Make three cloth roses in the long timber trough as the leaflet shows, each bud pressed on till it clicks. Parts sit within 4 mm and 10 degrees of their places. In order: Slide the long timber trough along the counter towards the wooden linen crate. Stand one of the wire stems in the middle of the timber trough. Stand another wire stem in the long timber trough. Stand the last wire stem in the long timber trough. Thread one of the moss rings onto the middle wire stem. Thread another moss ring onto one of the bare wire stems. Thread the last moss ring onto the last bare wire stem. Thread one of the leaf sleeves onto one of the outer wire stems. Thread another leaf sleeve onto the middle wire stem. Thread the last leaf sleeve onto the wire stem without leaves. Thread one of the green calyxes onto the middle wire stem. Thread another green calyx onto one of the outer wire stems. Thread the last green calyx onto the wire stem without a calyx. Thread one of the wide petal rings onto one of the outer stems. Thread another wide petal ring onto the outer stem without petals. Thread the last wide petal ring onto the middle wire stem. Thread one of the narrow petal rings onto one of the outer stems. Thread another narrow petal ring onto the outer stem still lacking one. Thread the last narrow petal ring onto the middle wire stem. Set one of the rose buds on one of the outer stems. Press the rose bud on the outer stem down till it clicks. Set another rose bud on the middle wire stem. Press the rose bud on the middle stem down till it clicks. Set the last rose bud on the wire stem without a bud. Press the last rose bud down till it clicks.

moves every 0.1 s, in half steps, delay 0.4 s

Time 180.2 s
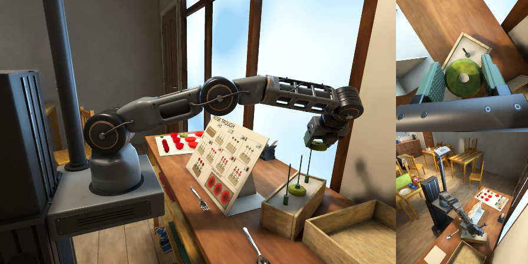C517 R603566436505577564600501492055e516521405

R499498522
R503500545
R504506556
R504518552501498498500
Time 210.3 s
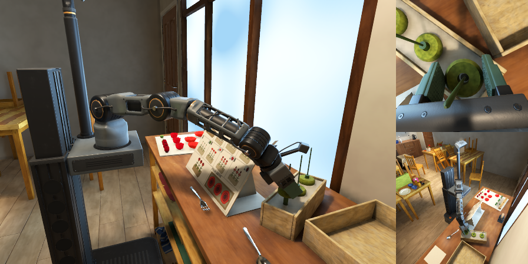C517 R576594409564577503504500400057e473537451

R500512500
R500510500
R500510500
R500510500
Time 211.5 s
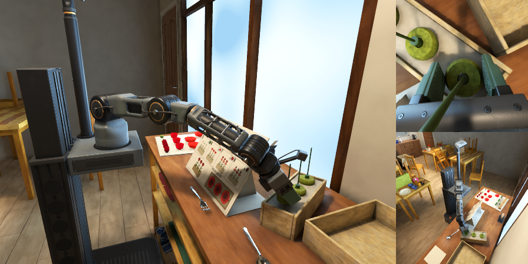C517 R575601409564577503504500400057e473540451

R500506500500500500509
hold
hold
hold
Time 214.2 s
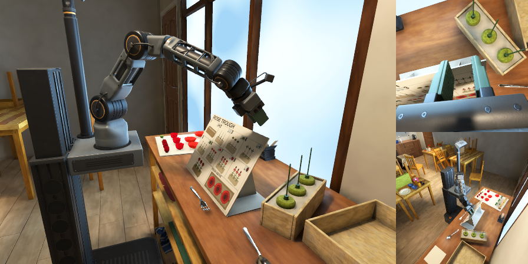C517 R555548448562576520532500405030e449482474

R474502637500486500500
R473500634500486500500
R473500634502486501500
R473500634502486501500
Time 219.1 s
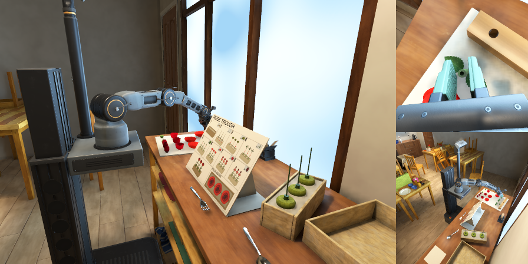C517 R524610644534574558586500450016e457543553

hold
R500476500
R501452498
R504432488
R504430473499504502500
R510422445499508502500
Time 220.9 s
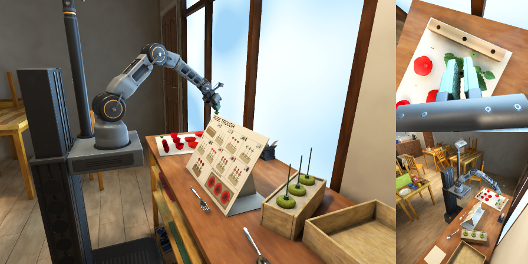C517 R534563596545574549574500432010e449487523

R525436378500516500500
R526446372500516500500
R527456370498516499500
R528466369497516501500
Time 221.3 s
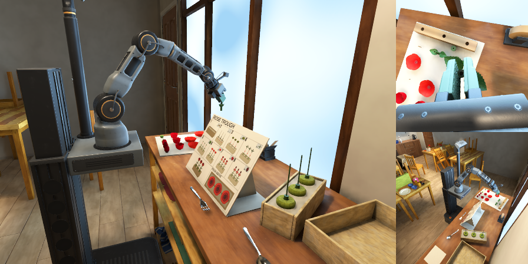C517 R538547572550574544566500425010e442478511

R527474366499516502500
R529484362500516500500
R527494361500516500500
R527498361500516500500
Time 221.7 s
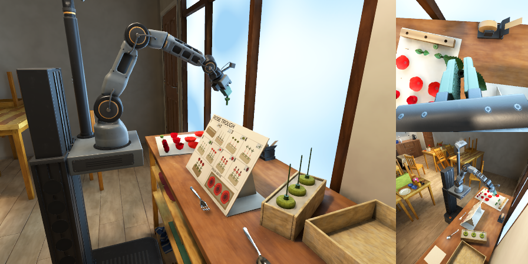C517 R543537546555574538557500418010e438474501

R527500361498516499500
R527500361498516499500
R529500362500514500500
R529500362500514500500
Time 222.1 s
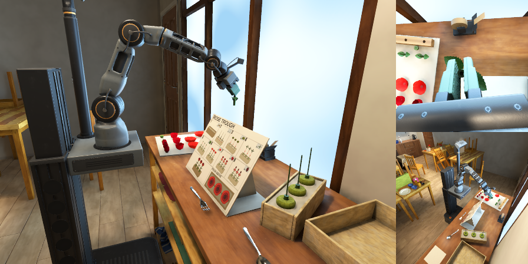C517 R549534517559574532547501412010e438473494

R526502363500516500500
R525500365498516499500
R526498363498516499500
R527500361500516500500
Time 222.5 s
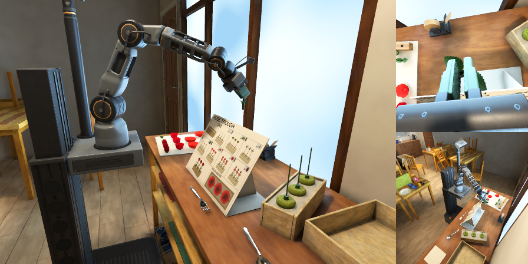C517 R555534488562574526538501408010e443476486

R527502361500516500500
R526502363500516500500
R527506366498516499500
R527520366498516499500
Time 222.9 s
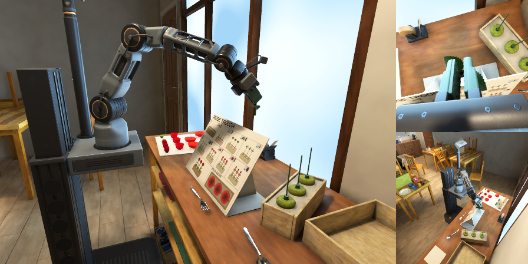C517 R560534460564574519528500404010e450482476

R524538376500518500500
R517570412500518500500
R508590457498514499500
R504584488498510499500
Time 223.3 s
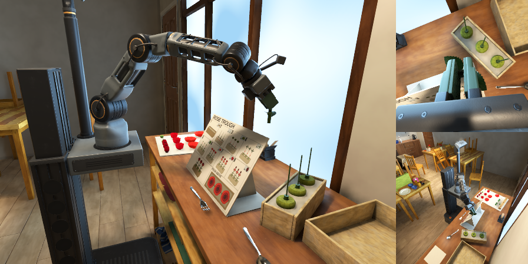C517 R565535431566575511517500401010e459494464

R501560498
R499532502
hold
R499500502500502500500
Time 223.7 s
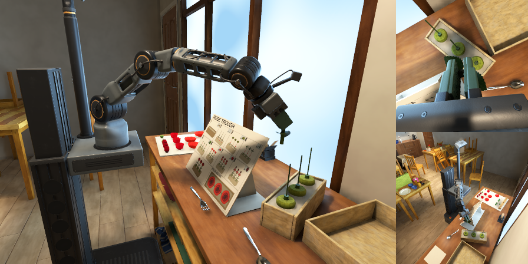C517 R568550415566575504506500400010e463503458

hold
hold
R514500485
R528500471
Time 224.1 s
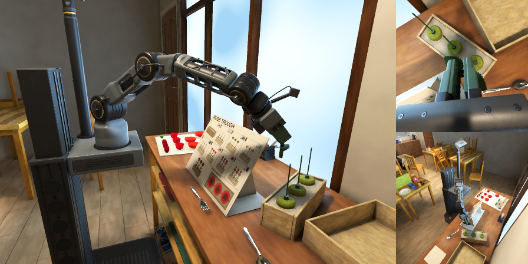C517 R568556415567575503505500400010e463504458

R530508468
R521510475
R511504487
R504502496
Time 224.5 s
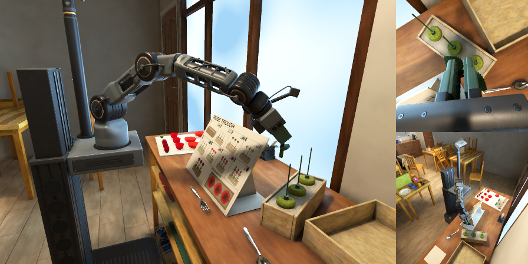C517 R570555413566575502504500400010e466509456

hold
hold
hold
R500502500
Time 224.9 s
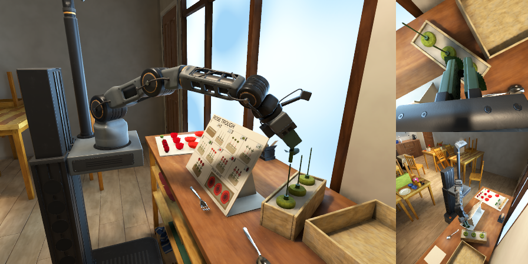C517 R574557409567575502504500400010e468517453

R500506500
R500510500
R500510500
R500508500
R500508500
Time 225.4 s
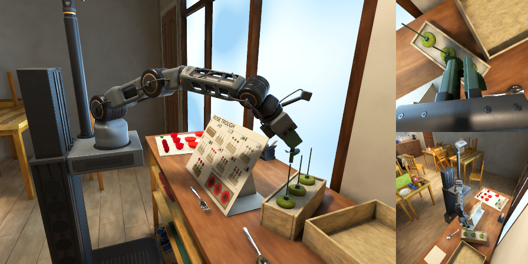C517 R574557409567575502504500400010e469517453

hold
hold
hold
R499520502
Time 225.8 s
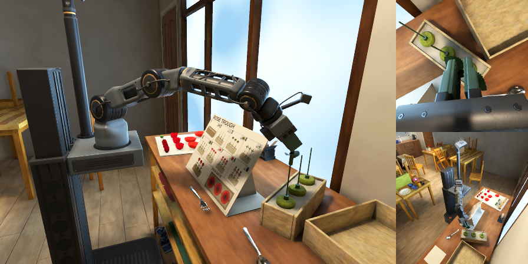C517 R574559409567575502504500400010e469517453

R500540500
R500554500
R500556500
R500560500
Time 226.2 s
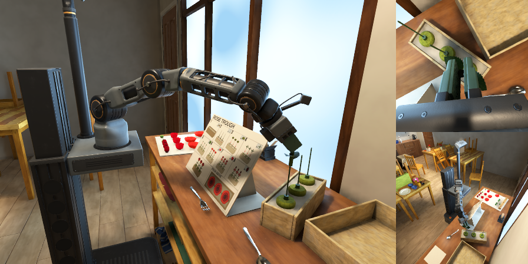C517 R574561409567575502504500400010e469517453

R500560500
R500556500
R498548499
R498540499
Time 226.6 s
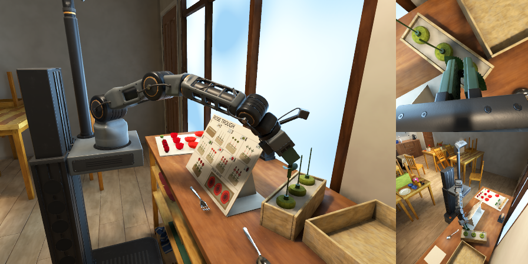C517 R574573409567575502504500400010e470521452

R500528500500500500518
R500514500
hold
R500500500
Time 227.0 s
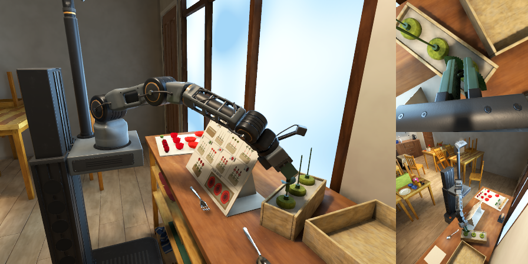C517 R574583409567575503504500400010e471525452

hold
hold
hold
hold
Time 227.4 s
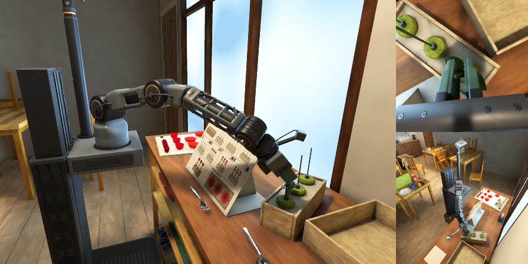C517 R574585409567575503504500400016e471526452

R484480501
R469460500
R459442502501498498500
R462436505500496500503
R480418513499492502500
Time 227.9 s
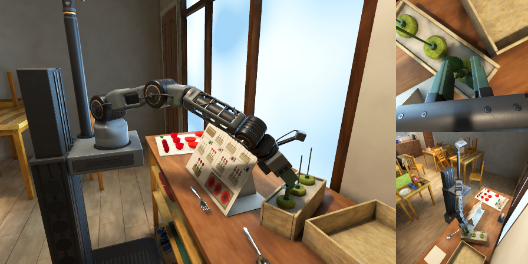C517 R573585409566575503504500400028e470524452

R500402527501486503500
R522398549501478503500
R532404570500472504500
R524424599498470504500
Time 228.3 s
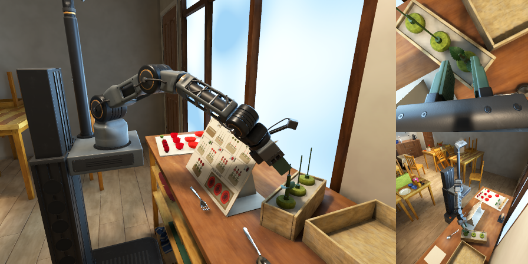C517 R566573410567574504506500400028e464509453

R508448623498470504500
R494470638500470504500
R486484640500470504500
R481496640498472504500
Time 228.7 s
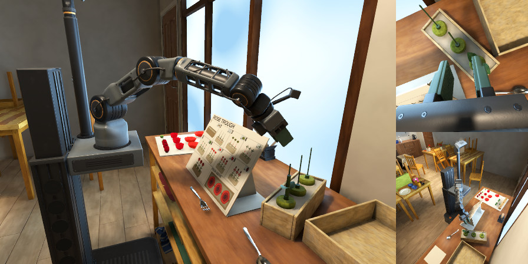C517 R570552421564576514522500402031e465506459

R478500641498472504500
R478502639498474504500
R477502639500474504500
R477504639498474504500
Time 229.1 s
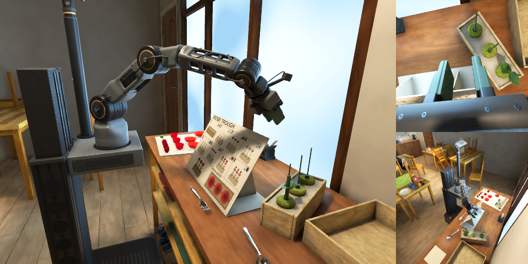C517 R569547449557578526542500409031e462494470

R476508638498472504500
R474516637498472504500
R473522634498472504500
R471532633498472504500
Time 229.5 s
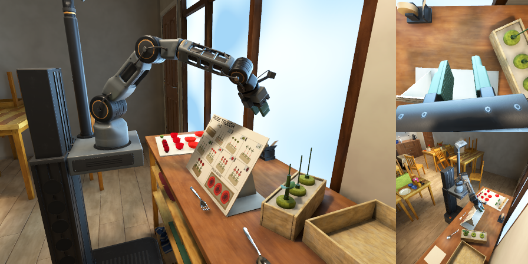C517 R564547478550579535558500419031e458487481

R470540631498472504500
R468550627498472504500
R468556623497474501500
R467560620497474501500
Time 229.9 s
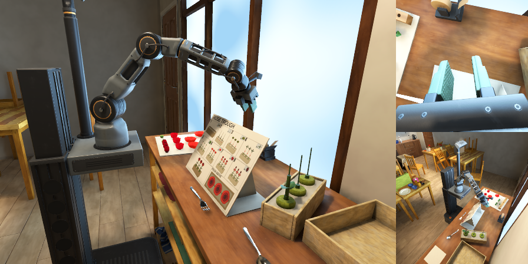C517 R559550507540581542573499432031e457485491

R466562617497474501500
R464566616496474503500
R464566616496474503500
R467566615497472501500
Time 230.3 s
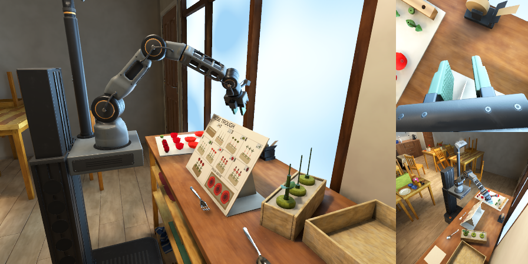C517 R552561534530583548585499447031e459488500

R467566615497472501500
R466566617497474501500
R466564617497474501500
R467564615497474501500
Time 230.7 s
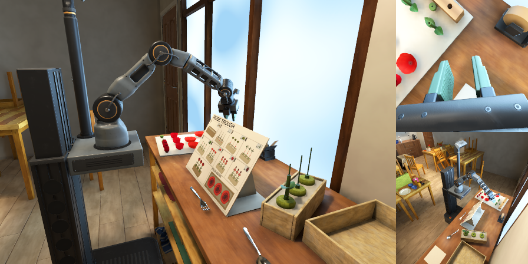C517 R545575558519584550594500465031e463494512

R468564614497476501500
R475556604500480500500
R479544590500482500500
R487532570500488500500
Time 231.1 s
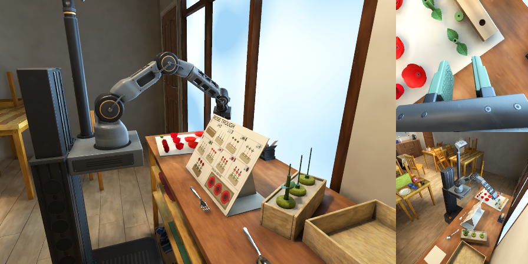C517 R537589583509586551599500484031e467506525

R494522553500494500500
R497510528
hold
hold
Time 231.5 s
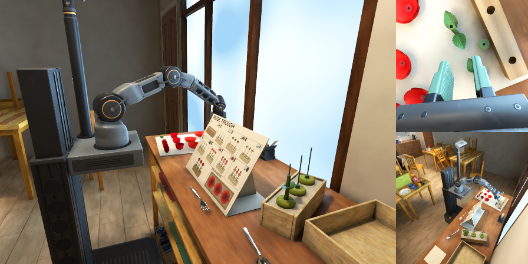C517 R532600603501587550600500498031e468521535

hold
R502510514
R501520530
R499530538
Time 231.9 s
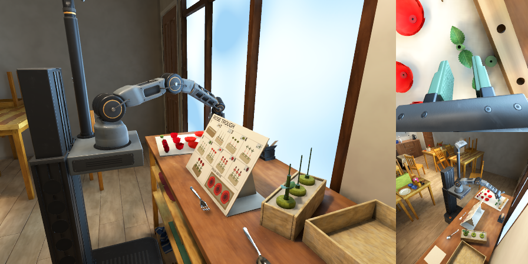C517 R531602608500587550600500500031e468524537

R498530535
R499530529
R500526522
R501516512
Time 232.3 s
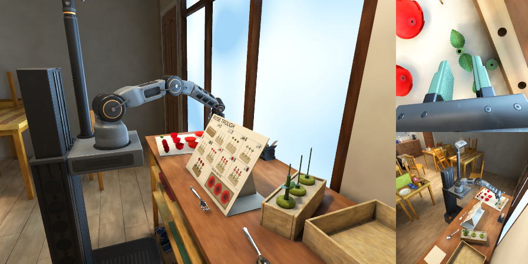C517 R531605612500587550600500500031e468531540

hold
hold
R500500500500500500469
hold
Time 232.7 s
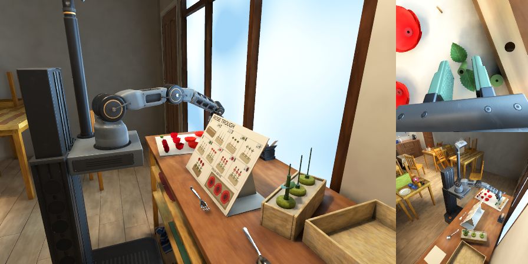C517 R530611618500587550600500500031e468540542

hold
hold
hold
hold
